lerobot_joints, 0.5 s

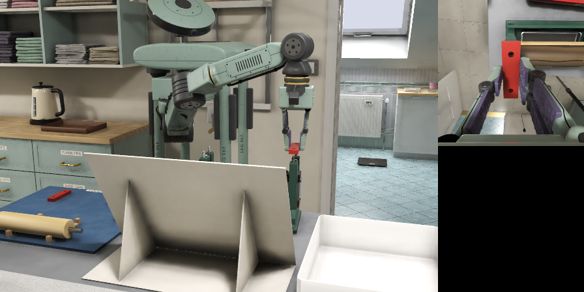R joints -24 117 -86 54 -69 109 77, 577 494 1084, 0 0 -100, 10 -99 0, 24. Torso joints 617. Base. Camera 1814 731 1358, -92 -33 -22, -34 94 -1
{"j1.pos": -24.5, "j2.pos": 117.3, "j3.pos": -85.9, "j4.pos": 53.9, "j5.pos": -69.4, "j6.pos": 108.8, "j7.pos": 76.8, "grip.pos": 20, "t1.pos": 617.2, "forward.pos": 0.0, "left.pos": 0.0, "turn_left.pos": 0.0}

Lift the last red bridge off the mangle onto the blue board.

{"j1.pos": -19.1, "j2.pos": 119.4, "j3.pos": -83.4, "j4.pos": 57.8, "j5.pos": -67.3, "j6.pos": 110.3, "j7.pos": 76.9, "grip.pos": 15, "t1.pos": 617.2, "forward.pos": 0.0, "left.pos": -0.1, "turn_left.pos": 0.0}
